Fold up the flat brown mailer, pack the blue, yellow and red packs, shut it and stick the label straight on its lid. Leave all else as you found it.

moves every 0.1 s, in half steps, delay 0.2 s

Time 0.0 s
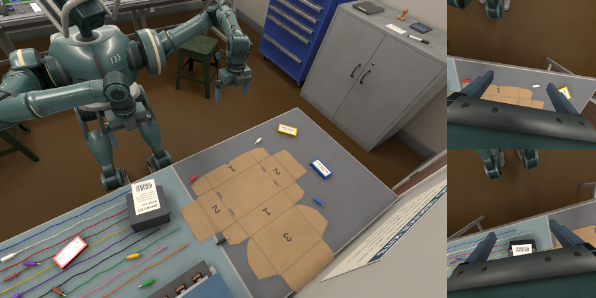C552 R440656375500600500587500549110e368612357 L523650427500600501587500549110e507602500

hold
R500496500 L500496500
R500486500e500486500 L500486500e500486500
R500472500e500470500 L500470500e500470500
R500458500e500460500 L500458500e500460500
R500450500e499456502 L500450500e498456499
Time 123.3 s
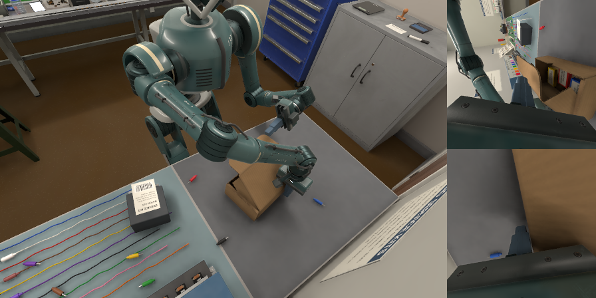C552 R579690346506600493430509571000e508607338 L551652382431527432542591493000e555681469

L484506490
hold
hold
hold
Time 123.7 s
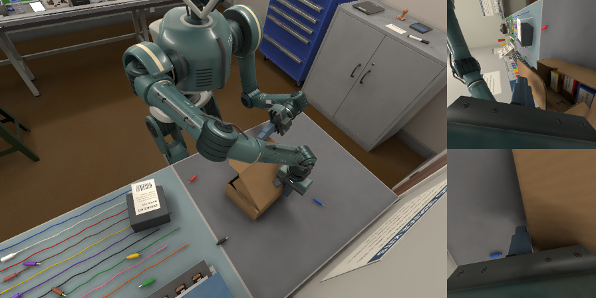C552 R579690346506600493430509571000e508607338 L547653379431526432541591493000e552681468

R499502497 L500518500
R498502495 L498534499497496497500e476508514
L499538497484496481500
L501532498467498462500
L504532495456498445500
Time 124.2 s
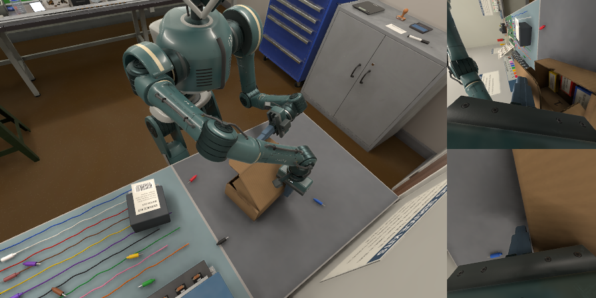C552 R579690346506600493430509571000e508607338 L547657379433526430544589492000e548682471

L507532492451498435500
R501502498 L511528487451500431500e478504530
L514526484453502430500e485502524
L515524482459504432500e498500516
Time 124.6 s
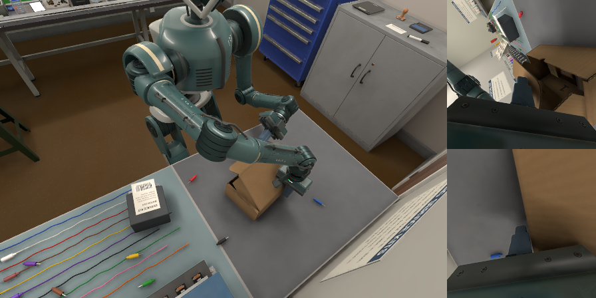C552 R579690346507600493430510571000e507607338 L548664378445526421575557466000e544684479

R500506500499500497500 L515522482465508438500e508498512
R503508497497502497500 L512518485480506463500
R504512495494500493500 L508516490494502487500
R504516495490500492500 L503522499
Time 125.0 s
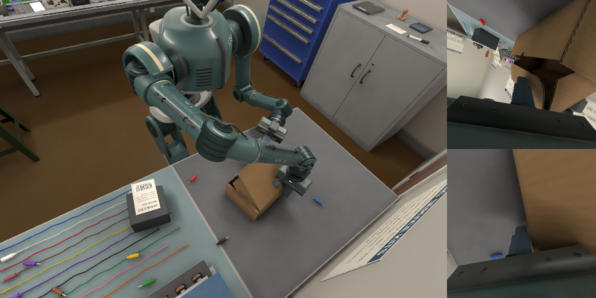C552 R579691345507599493431510571000e507607338 L550669375453526416588506453000e544684482

R505518493489500490500e504494501 L497526503500500500500
R507520492487500489500 L496524505
R508520490487500489500 L497518503
R508520490486500486500 L497512501
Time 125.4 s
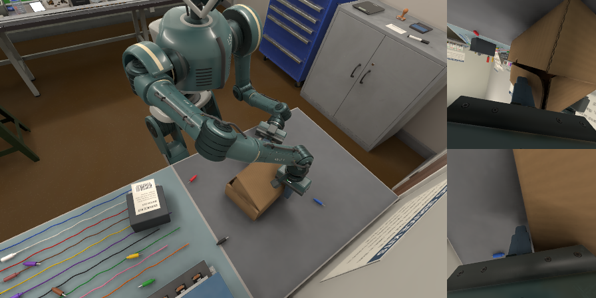C552 R580691345512599488431516571000e507606337 L550673375453526416588504452000e543683483

R509518488482500485500 L497504503
R509518488482500485500 L491494512
R509518488484500486500 L485488522
R509514488484500486500e499510497 L487484536e486504531
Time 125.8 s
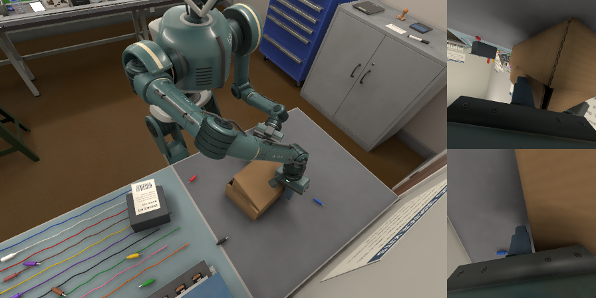C552 R582692343520596480433528569000e507604338 L548676377453526416588504452000e541683487

R511508487486500486500e497512497 L493478547
R509510488489500490500e500508500 L513468552
Re500504500 L526462552500500500500
R505508491495502496500 L520474533
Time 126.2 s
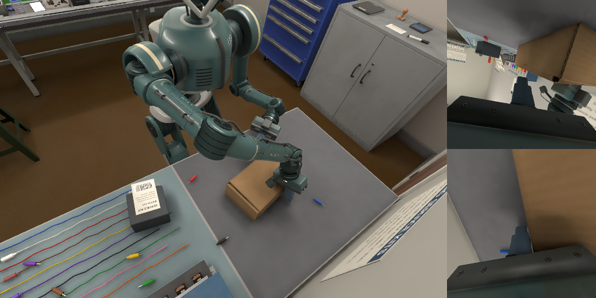C552 R583693342527592473435538566000e507605337 L546672385453526415588504453000e540683494

hold
hold
hold
L503502499
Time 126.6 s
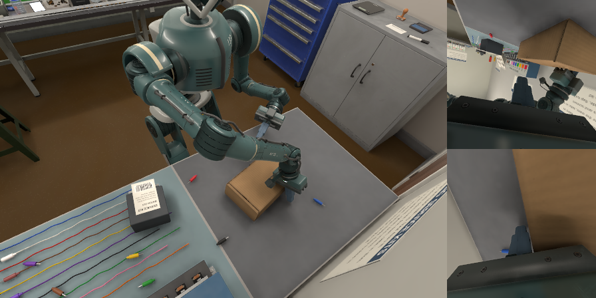C552 R583693342528592471436540566000e507605337 L550667391454526415588503453000e541682497

hold
R505480491 L507500494506494500530
R509430488 L514498484518484502500
R497390490496500494500e474432484 L521496478526478503500
R472382494494498493500e455418477 L522496476530474505500
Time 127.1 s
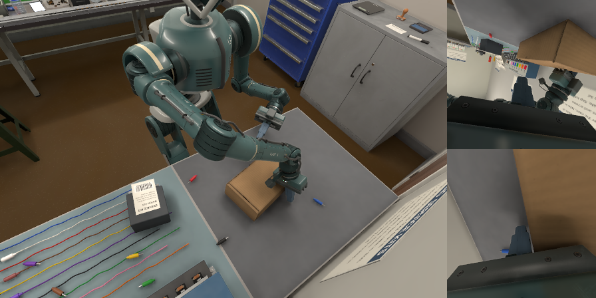C552 R583690341528591471436540566000e505602336 L551668390456529415590505456004e542682495

R440410495502486488500e417432454 L522498476530474505500
R408446496516468480500e362460428 L521498478530474505500
R386470498526460471500 L519496477530476505500
R377478504530464464500 L519496477528476504500
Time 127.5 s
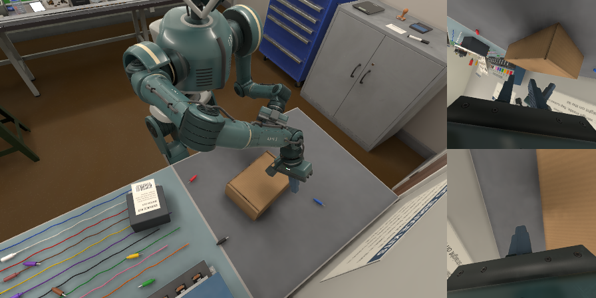C552 R575668340537589473435545561000e487588326 L556667385471547417596516475030e547683485

R378480506530474458530 L522498480529476502500
R383482506527486455500 L520496482529476502500
R385482507524496453500 L518496481528476504500
R389482506519504454500 L517498483526478503500
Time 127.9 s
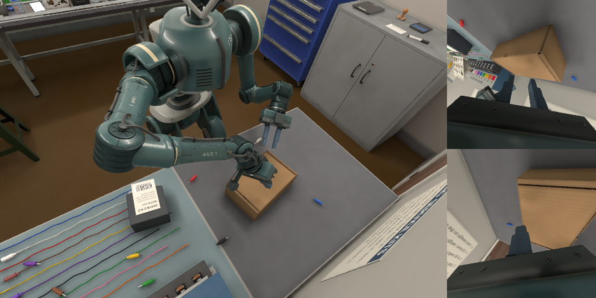C552 R549663341564577502436553555007e441596318 L560666380484564425598521497030e553681472

R396484504513508458500 L518496485526478503500
R405490497505512463500 L518496485526478503500
R414496492497514467500 L516496485525478503500
R413502483490516471500 L516496485526478503500e539468452
